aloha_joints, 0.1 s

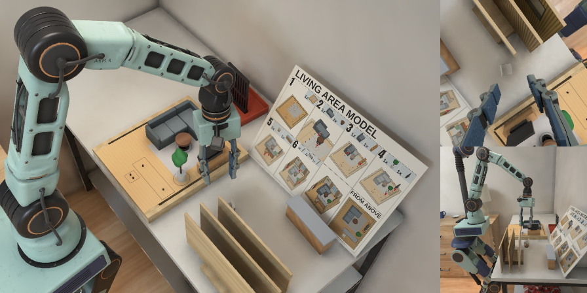R joints 5 16 -9 114 -10 53 111, 415 -136 163, -9 -16 -98, -89 46 1, 53. Torso joints 306. Base. Camera -66 -618 1143, 43 43 -79, 72 -70 1
[0.084, 0.282, -0.152, 1.992, -0.174, 0.933, 1.930, 0.38, 0.306, 0.000, 0.000, 0.000]

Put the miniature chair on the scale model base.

[0.171, 0.364, -0.173, 2.004, -0.086, 0.814, 1.875, 0.41, 0.306, 0.000, 0.000, 0.000]
